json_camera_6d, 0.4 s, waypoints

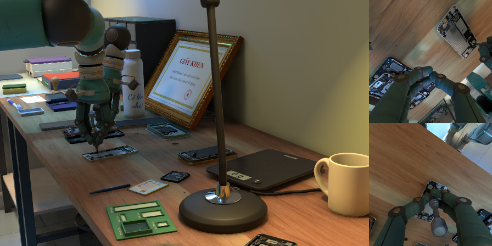R -215 35 1241, 3 97 25, -87 -10 49, 3, tips 0 -9 145, 12 9 146, -12 13 146. L -223 -1 1384, -18 98 1, -34 -5 -94, 0, tips 0 6 145, 12 -4 146, -12 -3 146. Base. Camera 391, -2 -97 -25
{"right": {"position": [-0.215, 0.035, 1.241], "rotation": [-0.499, 0.231, -0.836, -0.866, -0.099, 0.490], "gripper": 0.003, "thumb": [0.000, -0.009, 0.145], "index": [0.012, 0.009, 0.146], "middle": [-0.012, 0.013, 0.146]}, "left": {"position": [-0.223, -0.001, 1.384], "rotation": [0.923, 0.174, -0.345, -0.341, -0.052, -0.939], "gripper": 0.000, "thumb": [0.000, 0.006, 0.145], "index": [0.012, -0.004, 0.146], "middle": [-0.012, -0.003, 0.146]}, "base": [0.000, 0.000, 0.000]}

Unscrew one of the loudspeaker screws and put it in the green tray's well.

{"right": {"position": [-0.215, 0.037, 1.242], "rotation": [-0.499, 0.229, -0.836, -0.866, -0.099, 0.490], "gripper": 0.000, "thumb": [0.000, 0.011, 0.134], "index": [0.012, -0.001, 0.142], "middle": [-0.012, -0.010, 0.135]}, "left": {"position": [-0.223, 0.000, 1.384], "rotation": [0.922, 0.174, -0.345, -0.341, -0.052, -0.939], "gripper": 0.000, "thumb": [0.000, 0.004, 0.144], "index": [0.012, -0.002, 0.145], "middle": [-0.012, -0.002, 0.146]}, "base": [0.000, 0.000, 0.000]}
